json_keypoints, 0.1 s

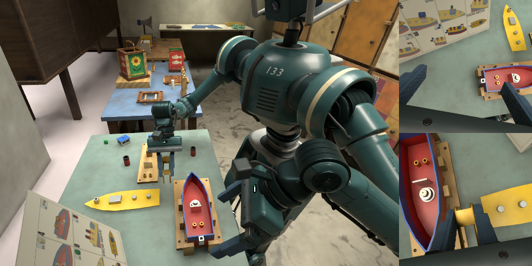R 418 -29 924, 14 46 -88, 96 -29 0, 26. L 401 295 1071, 51 -35 -78, -57 -82 0, 110. Base. Camera 556 514 1441, -36 -76 -54, -91 41 2
{"right": {"points": [401.2, -84.6, 1028.9, 396.6, -22.6, 923.7, 440.4, -35.9, 923.9]}, "left": {"points": [339.2, 337.1, 1164.7, 363.5, 241.4, 1070.5, 437.5, 348.3, 1070.7]}, "base": [0.0, 0.0, 0.000]}

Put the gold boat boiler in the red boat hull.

{"right": {"points": [385.8, -37.6, 1029.7, 393.4, 20.9, 924.8, 412.9, 15.0, 924.9]}, "left": {"points": [339.2, 337.3, 1164.8, 363.5, 241.6, 1070.6, 437.5, 348.5, 1070.8]}, "base": [-0.2, -0.1, 0.000]}
